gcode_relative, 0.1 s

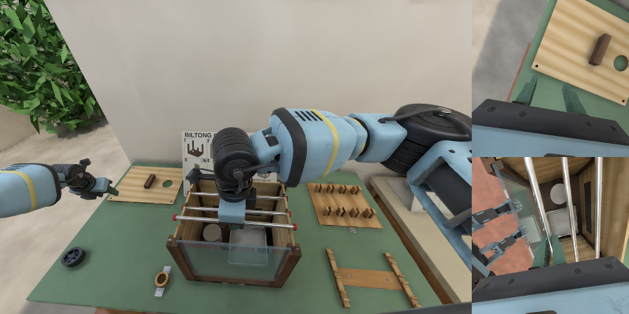R 371 -25 273, 0 0 -100, 99 -17 0, 9. L 650 473 85, 38 0 -92, 0 -100 0, 50. Base. Head -6 40. Camera 155 -8 659, 76 -8 -64, -10 -100 0

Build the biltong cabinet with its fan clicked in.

T1 G91 G1 X-0.5 Y-0.3 Z-1.2 A-0.3 B0.0 C0.2 S0.0
